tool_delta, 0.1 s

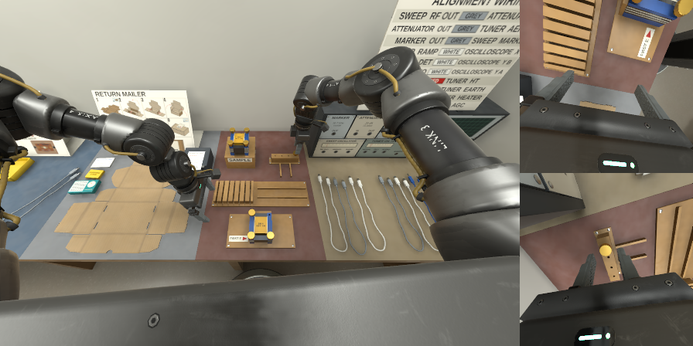R 170 570 555, -1 100 0, -4 0 -100, 40. L -178 547 268, 21 98 0, 0 0 -100, 110. Base. Head -4 54. Camera 670, 0 81 59, 100 0 0

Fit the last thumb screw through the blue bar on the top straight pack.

R501498501500500497500 L500500500 B500500500
